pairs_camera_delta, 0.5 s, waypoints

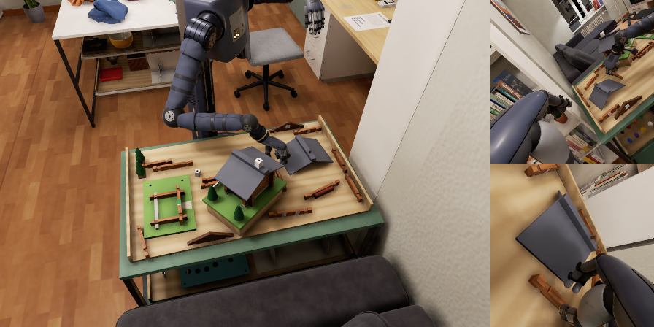R 133 -3 1460, 10 91 41, 97 -17 15, 23, tips 15 28 124, 24 66 125, 6 66 125, -10 40 66, -21 39 60. L 291 -609 1582, 3 84 54, -8 -54 84, 96, tips 15 12 123, 21 -106 124, 4 -106 125, -13 -107 122, -28 -104 102. Base. Camera 1144, -1 -67 -74

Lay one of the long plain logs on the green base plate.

R: position x=+0 y=+10 z=+13 rotation rx=+0.4 ry=-0.3 rz=-0.4 grip=+1 thumb thumb_x=+0 thumb_y=+0 thumb_z=+0 ring ring_x=+0 ring_y=+0 ring_z=-1 little little_x=+0 little_y=+0 little_z=+0 | L: position x=+0 y=+0 z=+0 | base forward=+0 left=+0 turn_left=+0.0
